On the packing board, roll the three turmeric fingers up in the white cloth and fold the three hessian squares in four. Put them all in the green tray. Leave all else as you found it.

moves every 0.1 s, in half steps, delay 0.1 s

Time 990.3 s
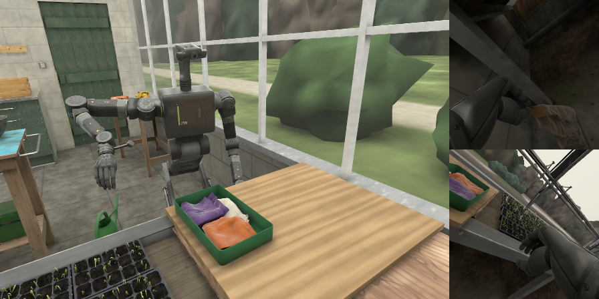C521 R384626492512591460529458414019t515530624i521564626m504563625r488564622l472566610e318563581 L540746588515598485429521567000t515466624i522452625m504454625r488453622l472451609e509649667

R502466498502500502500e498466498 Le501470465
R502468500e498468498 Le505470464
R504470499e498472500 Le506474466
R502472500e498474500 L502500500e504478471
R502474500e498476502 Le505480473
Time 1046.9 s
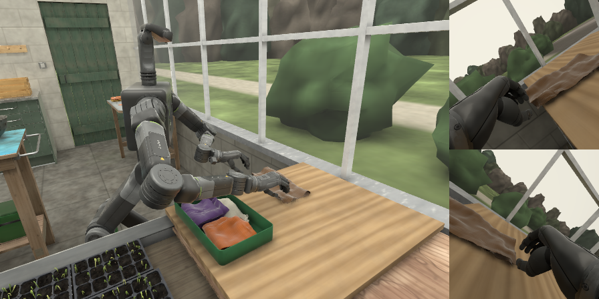C521 R550635484554580525573441534020t515530624i521564625m504565625r488565622l473567609e454585411 L519642550557582505421557477021t515471625i521435625m504435625r487435622l473432609e470615621

R484442481498508502500e491442477 L477504551508522488500t500513500i500486500m500487500r501490500l500488500
R485440476498510502500e490438478 L480510555508524488500t500516500i500484500m500485500r501489500l500484500
R487440474500510500500e484442481 L481514557508522488500t500518500i500483500m500484500r500487500l501487500
R484442472500510500500 L482514556506522487500t500518500i500483500m500483500r500484501l500484497
R486442470500510500500 L482514556506522487500t500516499i500485500m500484500r500483500l500487496e471458571
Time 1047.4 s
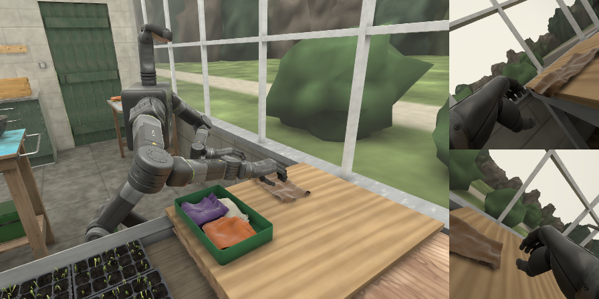C521 R546619477555581519576441527020t515530624i521564625m504565625r488565622l473567609e450569406 L513644564567574497426567498069t515495625i521411625m504411625r488415622l473410609e463607642

R486446468500512500500 L481516559504522487500m500490500r500486499e468456567
R485448464500512500500 L481514561502522487500t500505500e462458565
R483450463500510502500 L479514561499522486500e459460559
R484450460498512502500 L479514561497522484500e459460553
R483454456498512500500 L478514563495522485500e458460547
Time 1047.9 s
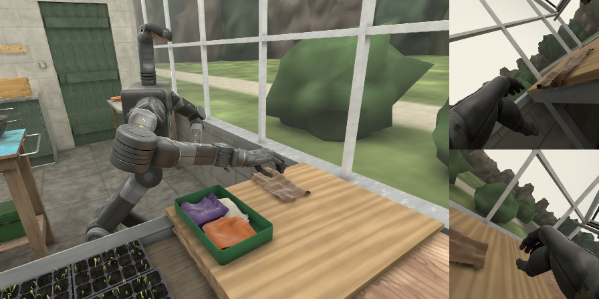C521 R541605467556582513579442519020t515530624i521564625m504565625r488565622l473567609e442553403 L508648579574565483437576513089t515505625i521402625m504402625r488401621l472401605e453596659

R483458456500512500500 L479514561495522487500e463464540
R481458457500512502500 L479512561495522487500e467468531
R483458454500512502500 L479512559495520487500e464476525
R487468466498508500500 L484508546496516489500e469486516
R492480479498506500500 L489508529498510492500e478494510
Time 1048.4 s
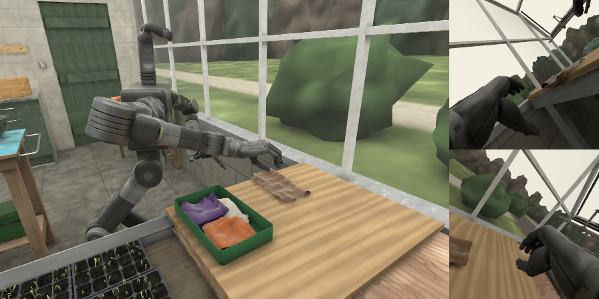C521 R536594455557582507581443511020t515530624i521564625m504565625r488565622l473567609e433537405 L502651594577554467450584521089t515505625i521402625m504402625r488401621l472401605e443588667

R498490490 L497504515499506496500e489498504
hold
R504500499
hold
hold
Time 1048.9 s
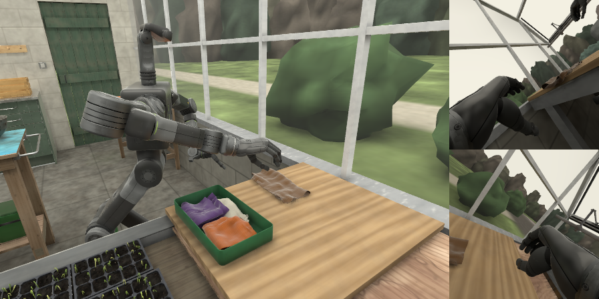C521 R536593453557582506581443510020t515530624i521564625m504565625r488565622l473567609e431536405 L501651596577553464452585522089t515505625i521402625m504402625r488401621l472401605e442588667

hold
L502500500
R502500502 L504500499
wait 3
B500501497
B502504487
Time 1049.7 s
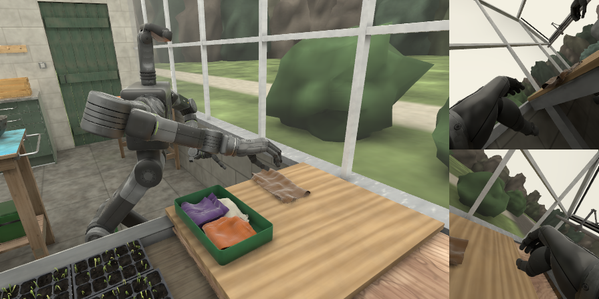C521 R536593453557582506581443510020t515530624i521564625m504565625r488565622l473567609e431536405 L502651595577553464452585522089t515505625i521402625m504402625r488401621l472401605e442588667

B503509473
B505513458
R503498506 B507516447
B508519438
B509522431
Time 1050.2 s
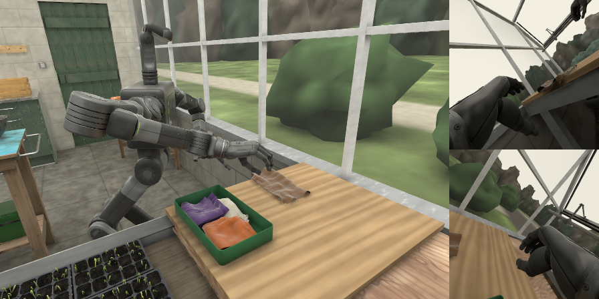C521 R525593444557582498582443498020t515530624i521564625m504565625r488565622l473567609e412536412 L511651590571553454456585529089t515505625i521402625m504402625r488401621l472401605e466588669

B510522428
B510522428
B509521430
B508520436
B507517444
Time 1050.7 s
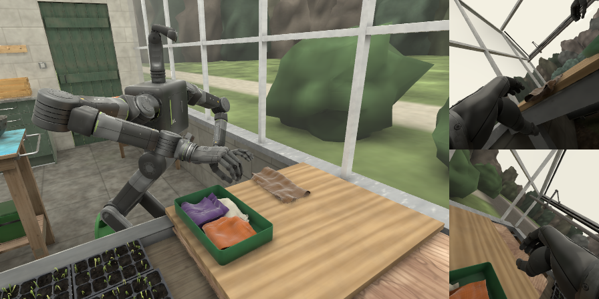C521 R500593431554582483578443476020t515530624i521564625m504565625r488565622l473567609e383536431 L526651576556553436465585539089t515505625i521402625m504402625r488401621l472401605e503588664

B506514455
B504510468
B502506481
hold
hold
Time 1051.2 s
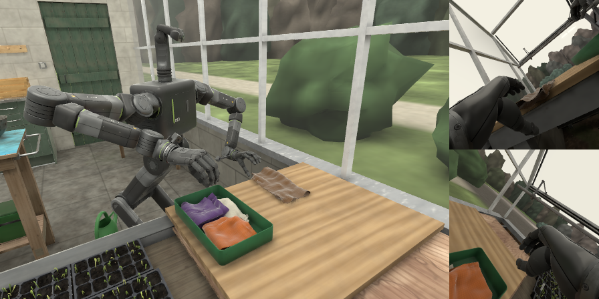C521 R487593428552582475575443466020t515530624i521564625m504565625r488565622l473567609e373536441 L532651567547553429470585544089t515505625i521402625m504402625r488401621l472401605e518588660

hold
hold
hold
L507502495
L513504485
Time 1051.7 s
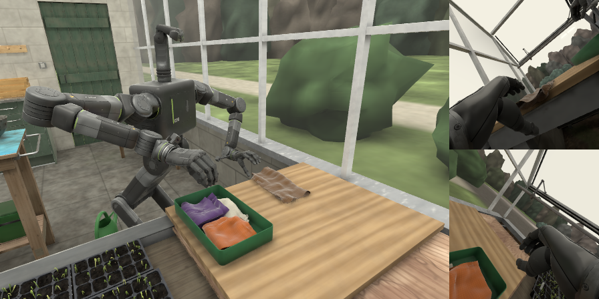C521 R487593428552582476575443466020t515530624i521564625m504565625r488565622l473567609e373536441 L532651567548553430470585544089t515505625i521402625m504402625r488401621l472401605e518588659

L521508473
L526510466
L528510464
L528508464
L528506464
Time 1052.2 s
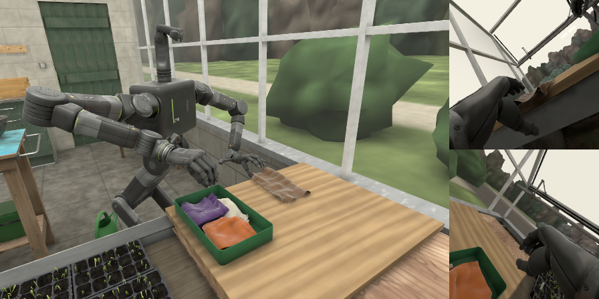C521 R487594428552582476575443466020t515530624i521564625m504565625r488565622l473567609e373536441 L538654559547553430470585544089t515505625i521402625m504402625r488401621l472401605e521592653

L525504462
L523502463
L524502465
L519500472e513502475
L513500481
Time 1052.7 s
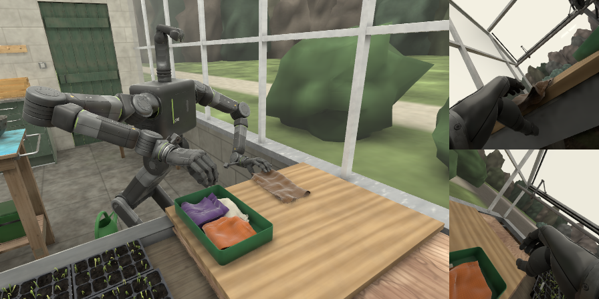C521 R487594428552582476575443466020t515530624i521564625m504565625r488565622l473567609e373536441 L544655549548553430470585544089t515505625i521402625m504402625r488401621l472401605e524594646

hold
L502500498
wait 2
L500500502
L500498502
L500494502
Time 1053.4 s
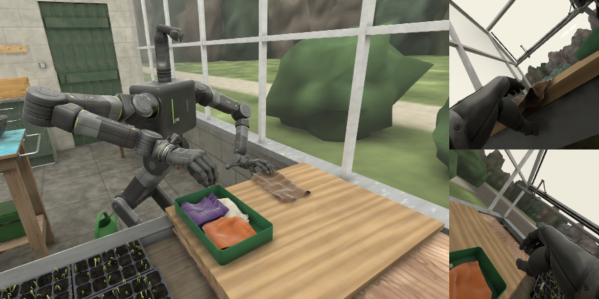C521 R487594428552582476575443466020t515530624i521564625m504565625r488565622l473567609e373536441 L545655548548553430470585544089t515505625i521402625m504402625r488401621l472401605e524594645

L500492502
L500490502500502500500
L500488500
L500488502
L501488504
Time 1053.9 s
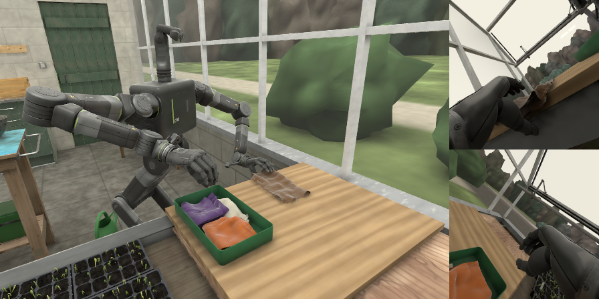C521 R487594428552582476575443466020t515530624i521564625m504565625r488565622l473567609e373536441 L545653548547553429471585544089t515505625i521402625m504402625r488401621l472401605e524593647

L499488504
L498490502
L499490504
L499488504
L501488504
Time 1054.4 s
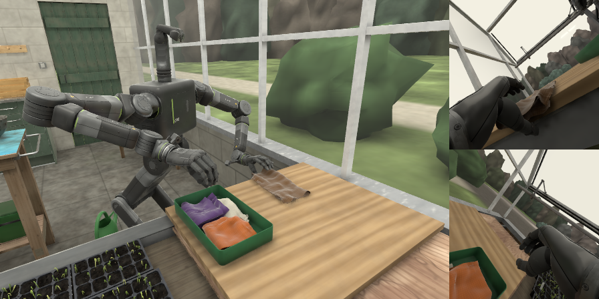C521 R487594428552582476575443466020t515530624i521564625m504565625r488565622l473567609e373536441 L544650549547553429471585544089t515505625i521402625m504402625r488401621l472401605e524591649

L500490502
L500490502
L500488502
L500488502
L500488502
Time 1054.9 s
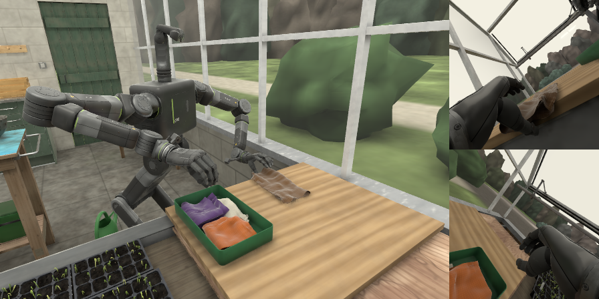C521 R487594428552582476575443466020t515530624i521564625m504565625r488565622l473567609e373536441 L544647549547553429471585544089t515505625i521402625m504402625r488401621l472401605e524589650

L500488500
L500488500
L500490500
L502492502
L502494502
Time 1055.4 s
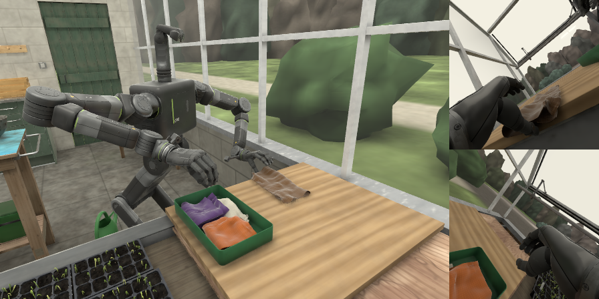C521 R487594428552582476575443466020t515530624i521564625m504565625r488565622l473567609e373536441 L544644549547553429471585544089t515505625i521402625m504402625r488401621l472401605e524588652

hold
hold
hold
L500502502t500496500i500506500m500505500r500505500l500501501
L498502502
L498504502i500505500m500505500r500505500l500503501
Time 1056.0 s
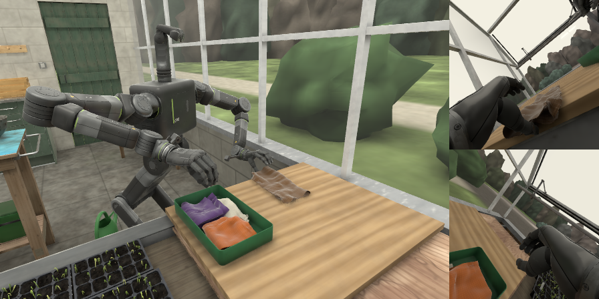C521 R487594428552582476575443466020t515530624i521564625m504565625r488565622l473567609e373536441 L544644549547553429471585544081t515502625i521407625m504405625r488405621l473403606e524588652

L499504504t500497500i500506500m500505500r500505500l500505502
L499504504t500497500i500506500m500505500r500505500l500505502
L499502504t500497500i500506500m500505500r500505500l499506501
L498502502t500497500i500506500m500505500r500505500l499505500
L498504502t500497500i500505500m500505500r500505500
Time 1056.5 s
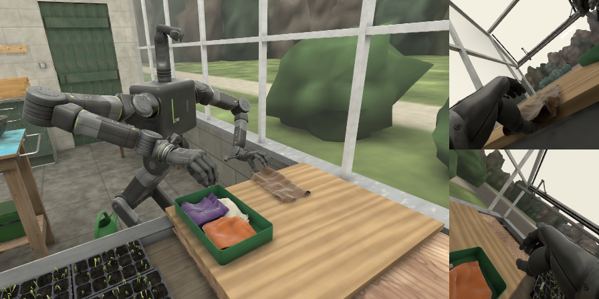C521 R487594428552582476575443466020t515530624i521564625m504565625r488565622l473567609e373536441 L543645550547553429471585544068t515498625i521415625m504413625r488412621l473414610e524588652

L501504504t500497500i500505500m500505500r500505500
L501504504t500497500i500505500m500505500r500505500l500504500
L499504504t500497500i500505500m500505500r500505500l500506500
L498504502t500497500i500505500m500505500r500505500l500506500
L499504504t500497500i500505500m500505500r500505500l500505500
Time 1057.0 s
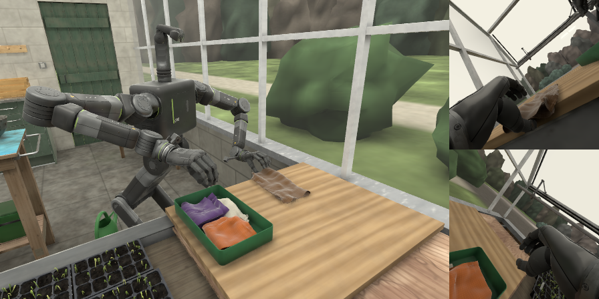C521 R487594428552582476575443466020t515530624i521564625m504565625r488565622l473567609e373536441 L543646551547553429471585544056t515493625i521423625m504421625r488420621l472421609e523589652

Lt500497500i500505500m500505500r500505500l500506500
L501504504t500496500i500505500m500505500r500505500l500506500
L500504502t500496500i500505500m500505500r500505500l500505500
L498504502t500495500i500505500m500505500r500505500l500505500
L498502502t500495500i500505500m500505500r500505500l500505500
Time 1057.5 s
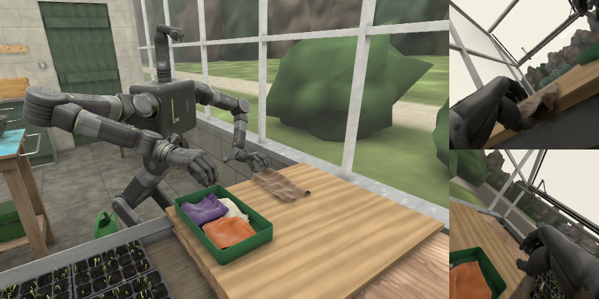C521 R487594428552582476575443466020t515530624i521564625m504565625r488565622l473567609e373536441 L542647552547553429471585544042t515488625i521431625m504429625r488428621l472429609e523589652

L499502504t500494500i500505500m500505500r500505500l500505500
L499502504t500493500i500505500m500505500r500505500l501505500
L499504504t500493500i500505500m500505500r500505500l501505500
Lt500493500i500505500m500505500r500505500l500505500
L500504502t500493500i500505500m500506500r500505500l500505500
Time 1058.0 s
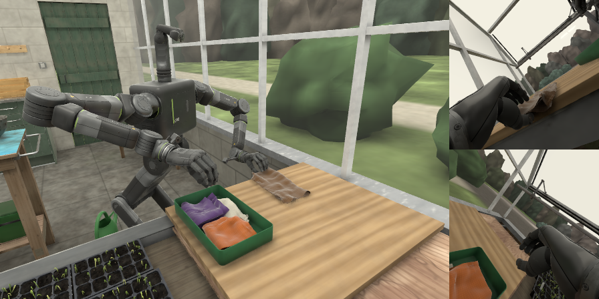C521 R487594428552582476575443466020t515530624i521564625m504565625r488565622l473567609e373536441 L542648553547553429471585544025t515478625i521439625m504437626r488436621l473437609e523590652

L498504502t500493500i500505500m500506500r500505500l500505500
L499504504t500493500i500505500m500506500r500505500l500505500
L499504504t500493500i500505500m500506500r500505500l500505500
L501504504t500493500i500506500m500506500r500505500l500505500
L498504502t500493500i500506500m500506500r500505500l500505500
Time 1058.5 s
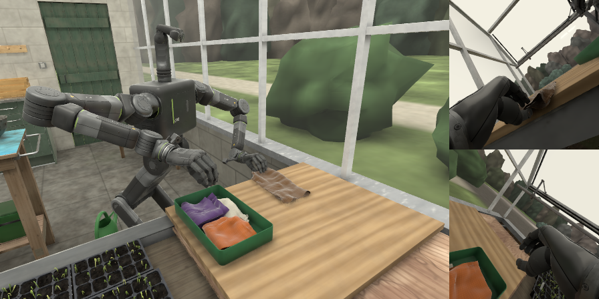C521 R487594428552582476575443466020t515530624i521564625m504565625r488565622l473567609e373536441 L541649553547553429471585544005t515467625i521447626m504446626r488444622l472446609e522590652

L498504502t500493499i500506498m500506499r500505500l500505500
L499504504t500493499m500505499r500505500
Lt500494499m500502499r500506500e503498495
L500502502t501487496i499506498m500504498
L500502502t501481494i499508497m500506497
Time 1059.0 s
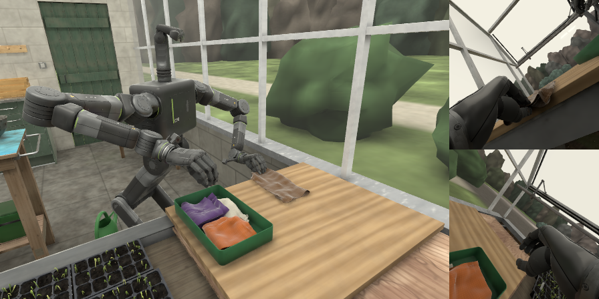C521 R487593428552582476575443466020t515530624i521564625m504565625r488565622l473567609e373536441 L541650554547553429471585544001t515466626i521451625m504449626r488452622l472450609e522590652

Lt502479493i499509496m501507497
hold
Lm501506497
hold
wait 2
L502490500505500503500
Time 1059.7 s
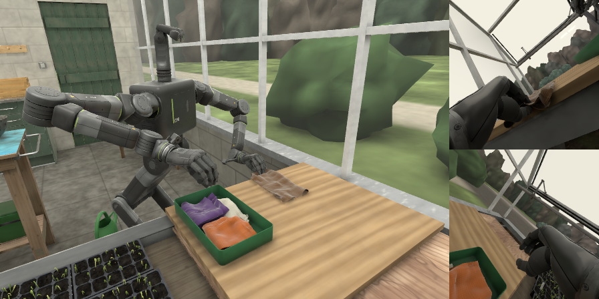C521 R487594428552582476575443466020t515530624i521564625m504565625r488565622l473567609e373536441 L541651554547553429471585544000t515464625i522450626m504450626r488453622l472450609e522590652

L502480498509500504500
L504468497512500508500
L504460497514500511500
L504458497516500511500
L504456497518500511500
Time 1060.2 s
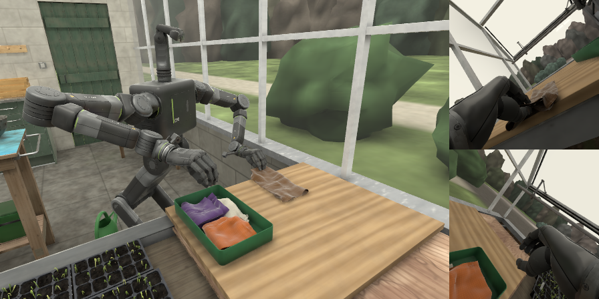C521 R487594428552582476575443466020t515530624i521564625m504565625r488565622l473567609e373536441 L541643554542564436464576554000t515465625i522450626m504450626r488453622l472450609e522582658

L504456497516500511500
L504456497516500511500e503458516
L501458496517500513500
L503456495517500513500
L504456497518500511500
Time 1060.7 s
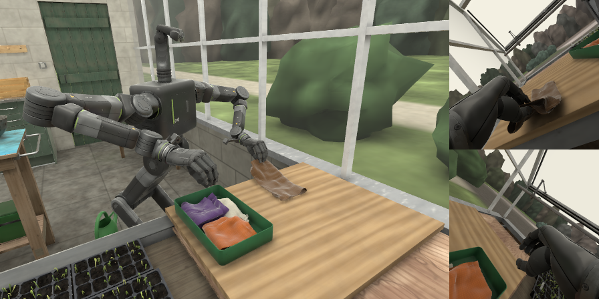C521 R487594428552582476575443466020t515530624i521564625m504565625r488565622l473567609e373536441 L541631553534578448456562565000t515465625i522450626m504450626r488453622l472450609e523571662

L502456500518500511500
L502456500516500511500
L502456500517500513500
L502458502519500513500
L500458502519500513500
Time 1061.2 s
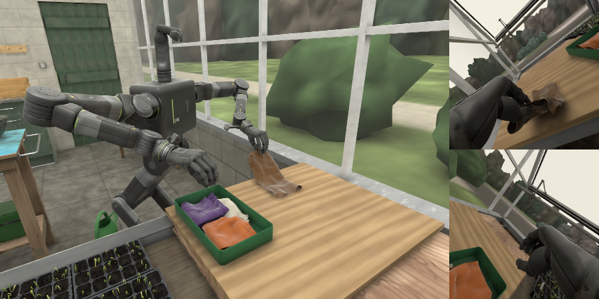C521 R487594428552582476575443466020t515530624i521564625m504565625r488565622l473567609e373536441 L541620553526589462451546574000t515465625i522450626m504450626r488453622l472450609e524559663

L500458500516500511500
L500456500516498511500
L500458502519498513500
L500458502519500513500e504454487
L502458502517500513500e501464494
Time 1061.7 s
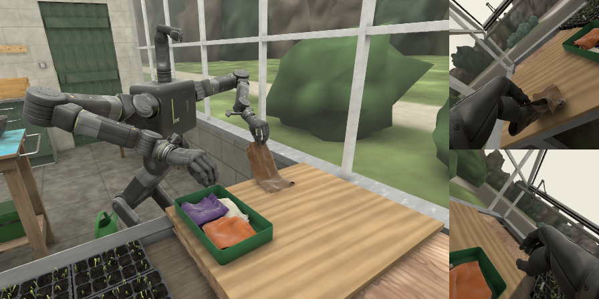C521 R487594428552582476575443466020t515530624i521564625m504565625r488565622l473567609e373536441 L541609554516596477447528580000t515465625i522450626m504450626r488453622l472450609e525546660

L500456502517500513500e502464487
L499458504516500511500e500456488
L497458505516500511500
L497456507514500509500
L496456509512500508500
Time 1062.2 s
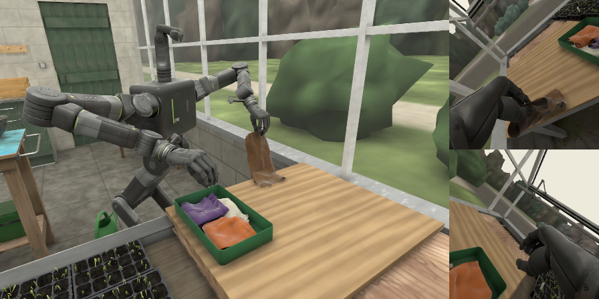C521 R487594428552582476575443466020t515530624i521564625m504565625r488565622l473567609e373536441 L540597556506599491445511583000t515465625i522450626m504450626r488453622l472450609e525535658

L494458511512500508500
L494458511512500508500
L494456511512500508500
L494458511512500508500
L496468509509500506500
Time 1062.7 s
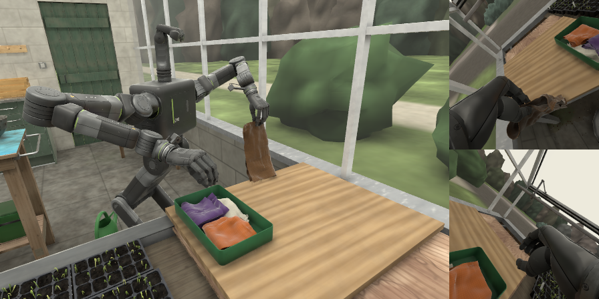C521 R487594428552582476575443466020t515530624i521564625m504565625r488565622l473567609e373536441 L538586559499600502444498583000t515465625i522450626m504450626r488453622l472450609e522528657

L497480507505500505500e493482497
L501490504503500504500e495488497
hold
hold
hold
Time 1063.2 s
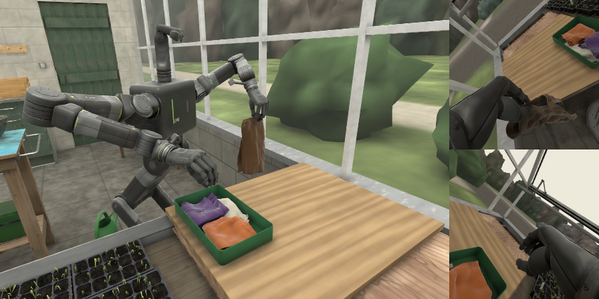C521 R487594428552582476575443466020t515530624i521564625m504565625r488565622l473567609e373536441 L537583560497600505445494583000t515465625i522450626m504450626r488453622l472450609e522526657

hold
hold
hold
hold
hold
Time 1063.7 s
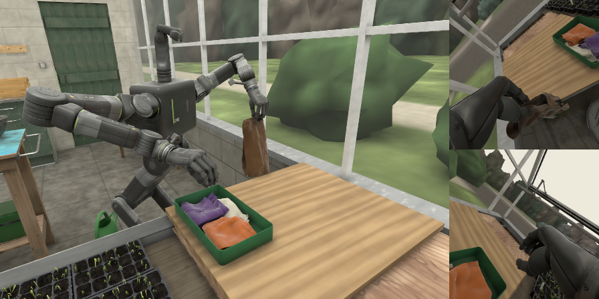C521 R487594428552582476575443466020t515530624i521564625m504565625r488565622l473567609e373536441 L537583560497600505445494583000t515465625i522450626m504450626r488453622l472450609e522526657

hold
hold
hold
hold
hold
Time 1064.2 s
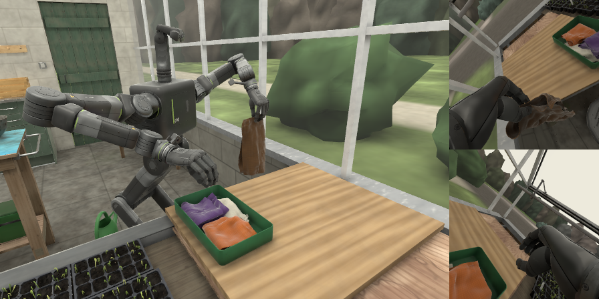C521 R487594428552582476575443466020t515530624i521564625m504565625r488565622l473567609e373536441 L537583560497600505445494583000t515465625i522450626m504450626r488453622l472450609e522526657

hold
hold
hold
hold
hold
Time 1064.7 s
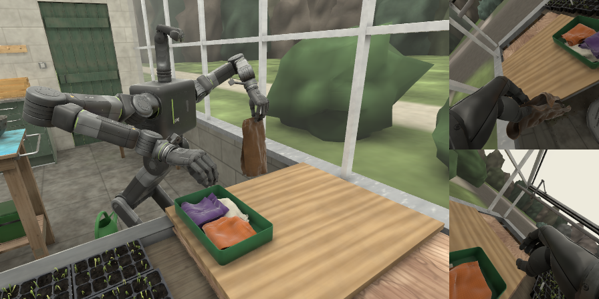C521 R487594428552582476575443466020t515530624i521564625m504565625r488565622l473567609e373536441 L537583560497600505445494583000t515465625i522450626m504450626r488453622l472450609e522526657

hold
hold
hold
hold
hold
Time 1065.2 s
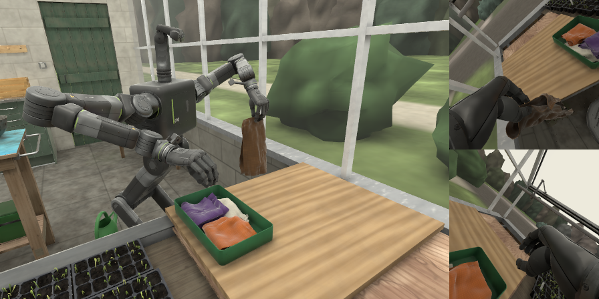C521 R487594428552582476575443466020t515530624i521564625m504565625r488565622l473567609e373536441 L537583560497600505445494583000t515465625i522450626m504450626r488453622l472450609e522526657

hold
hold
hold
hold
hold
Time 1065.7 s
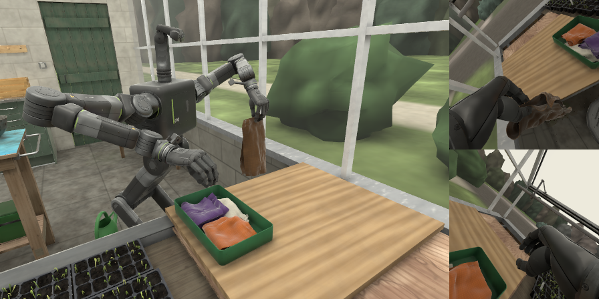C521 R487594428552582476575443466020t515530624i521564625m504565625r488565622l473567609e373536441 L537583560497600505445494583000t515465625i522450626m504450626r488453622l472450609e522526657

L500508502
L499516504
L499528506
L500534508
L500538508500500498500
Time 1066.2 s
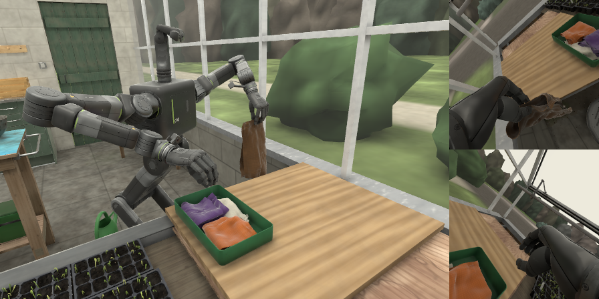C521 R487594428552582476575443466020t515530624i521564625m504565625r488565622l473567609e373536441 L537589561497600505445494583000t515465625i522450626m504450626r488453622l472450609e522528657

L501538504
L507534493
L514526479
L520516468
L523508463e522486455
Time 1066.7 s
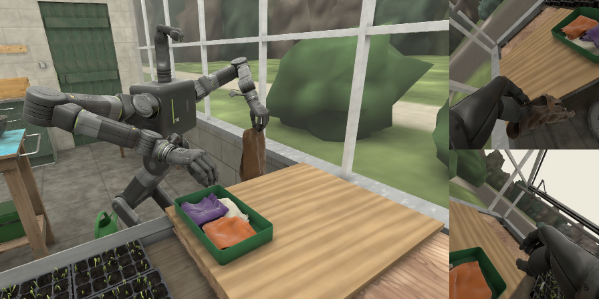C521 R487594428552582476575443466020t515530624i521564625m504565625r488565622l473567609e373536441 L539597557497600505445495583000t515465625i522450626m504450626r488453622l472450609e526530653

L523504463e518482458
L524504465
L523506463
L523506463
L524508465
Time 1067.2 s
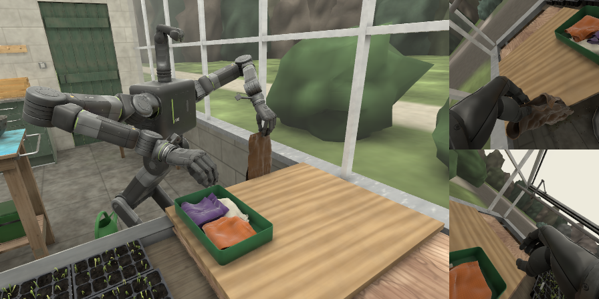C521 R487594428552582476575443466020t515530624i521564625m504565625r488565622l473567609e373536441 L545599547497600505445495583000t515465625i522450626m504450626r488453622l472450609e532527641

L524510467
L522512467
L522514467
L522514467
L522516467
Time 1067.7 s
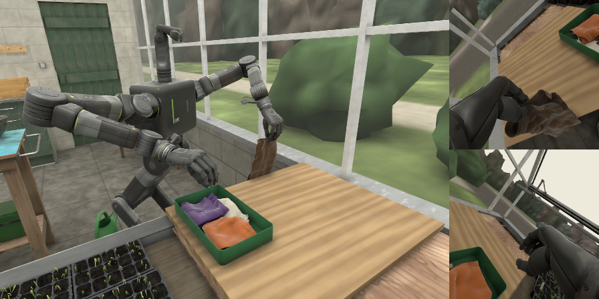C521 R487594428552582476575443466020t515530624i521564625m504565625r488565622l473567609e373536441 L552602537497600505445495583000t515465625i522450626m504450626r488453622l472450609e536529631

L522516467e511504461
L522516467e509502462
L521518470
L519520472
L517520474
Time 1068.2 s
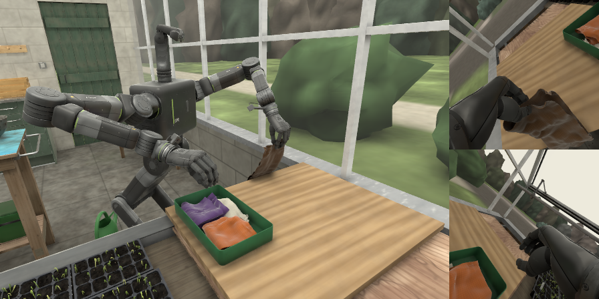C521 R487594427552582476575443466020t515530624i521564625m504565625r488565622l473567609e373536441 L557608528497600505445494583000t515465625i522450626m504450626r488453622l472450609e539531620

L516524477
L518524476
L516524477
L516524477
L516522477
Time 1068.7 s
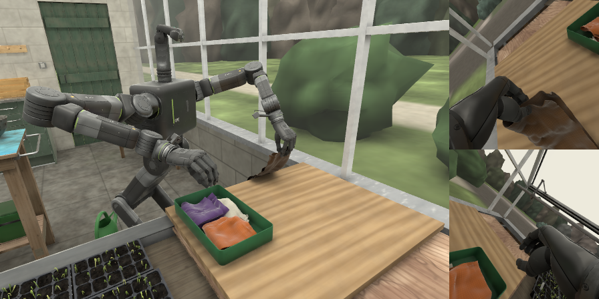C521 R487594427552582476575443466020t515530624i521564625m504565625r488565622l473567609e373536441 L562615521497600505445495583000t515465625i522450626m504450626r488453622l472450609e541536612

L514522477
L514522479
L513520481498500498500e501512475
L511516484495498497500e500508480
L509516486
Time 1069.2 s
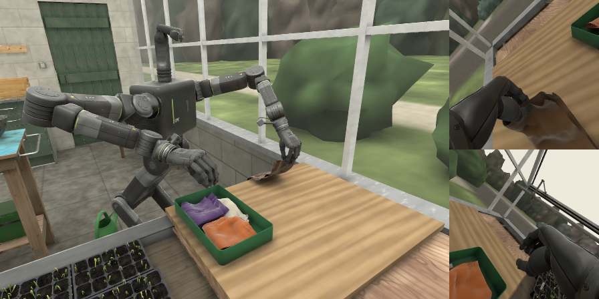C521 R487594427552582476575443466020t515530624i521564625m504565625r488565622l473567609e373536441 L566621515498600503444496583000t515465625i522450626m504450626r488453622l472450609e542540605

L510518488496500499500
L510518488495500497500
L508514488
L506510491498500498500
L505506493
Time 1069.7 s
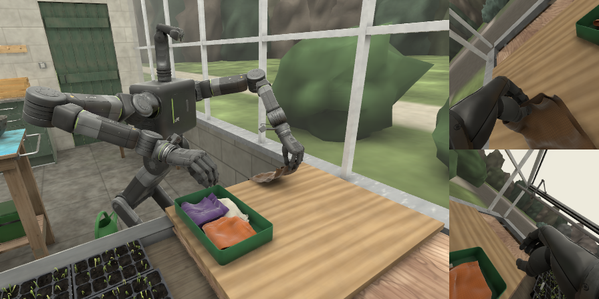C521 R487594427552582476575443466020t515530624i521564625m504565625r488565622l473567609e373536441 L568625511500600501444499583000t515465625i522450626m504450626r488453622l472450609e542545602

L504502497498500498500
hold
hold
hold
hold
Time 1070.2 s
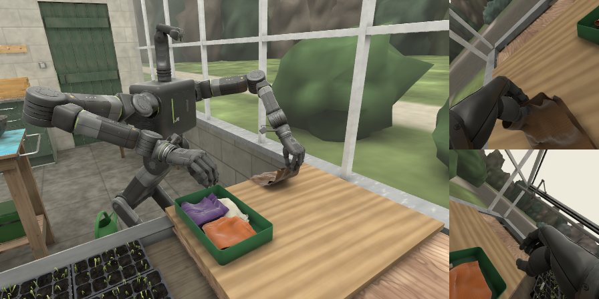C521 R487594427552582476575443466020t515530624i521564625m504565625r488565622l473567609e373536441 L568626510500600500444500583000t515465625i522450626m504450626r488453622l472450609e542545601

L499498504
hold
hold
hold
hold
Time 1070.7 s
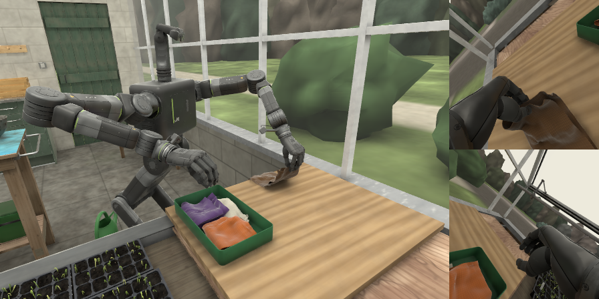C521 R487594427552582476575443466020t515530624i521564625m504565625r488565622l473567609e373536441 L568626510500600500444500583000t515465625i522450626m504450626r488453622l472450609e542545602

hold
L498498502
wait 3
L500498500
L502500498
L500502500498502500500
L495504505496502499500
L489500516491500496500
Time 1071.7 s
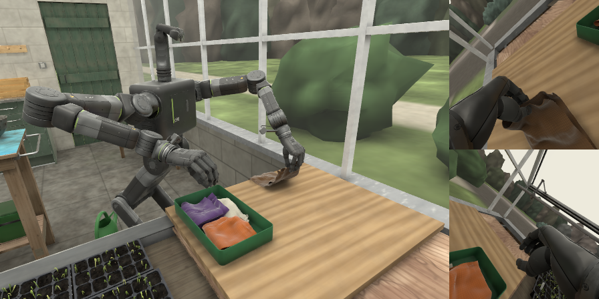C521 R487594427552582476575443466020t515530624i521564625m504565625r488565622l473567609e373536441 L568627510501600499445502583000t515465625i522450626m504450626r488453622l472450609e542546602

L485496527488500492500
L482494532486500491500
L481496530486500491500
L481496530486500492500
L481496530486500492500e498526553
